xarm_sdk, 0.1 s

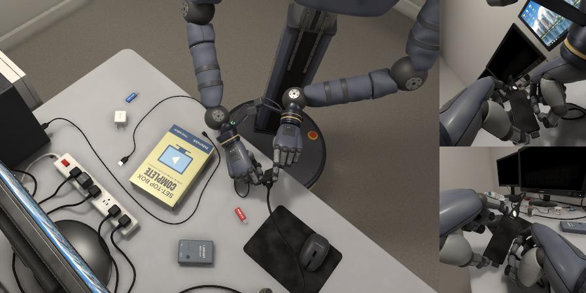R 423 -98 38, 13 70 -70, 96 9 27, 0, tips 18 35 107, 19 55 109, 7 45 63, -10 43 56, -22 42 51. L 418 -69 88, 70 -2 -71, -70 11 -70, 61, tips 15 6 124, 14 -96 125, 7 -45 63, -10 -43 56, -22 -42 51. Base. Camera 880 -230 1028, -48 0 -88, -14 99 7
right.set_servo_cartesian([422.6, -97.9, 38.1, 158.6, -41.4, 110.1])
right.set_gripper_position(0)
right.move_thumb(17.9, 34.6, 107.0)
right.move_index(18.8, 54.6, 108.6)
right.move_middle(6.8, 44.5, 63.1)
right.move_ring(-9.7, 42.8, 56.4)
right.move_little(-21.9, 42.1, 50.8)
left.set_servo_cartesian([418.2, -69.0, 87.6, -135.3, 3.4, -95.4])
left.set_gripper_position(544)
left.move_thumb(15.0, 5.6, 124.3)
left.move_index(14.2, -96.4, 125.0)
left.move_middle(6.6, -45.3, 62.8)
left.move_ring(-9.9, -42.8, 55.8)
left.move_little(-22.0, -41.9, 50.9)
base.move(0.0, 0.0, 0.0)

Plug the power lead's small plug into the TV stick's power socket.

right.set_servo_cartesian([422.2, -96.7, 38.9, 158.5, -41.3, 110.2])
right.set_gripper_position(3)
right.move_thumb(18.9, 40.5, 103.8)
right.move_index(19.7, 49.8, 106.2)
right.move_middle(6.8, 44.2, 63.4)
right.move_ring(-9.7, 42.9, 56.3)
right.move_little(-21.6, 42.1, 50.6)
left.set_servo_cartesian([419.5, -69.3, 87.8, -135.4, 3.7, -95.5])
left.set_gripper_position(410)
left.move_thumb(18.5, -28.3, 125.3)
left.move_index(16.8, -65.2, 125.0)
left.move_middle(6.6, -45.4, 62.8)
left.move_ring(-10.0, -43.0, 55.5)
left.move_little(-21.6, -42.0, 51.1)
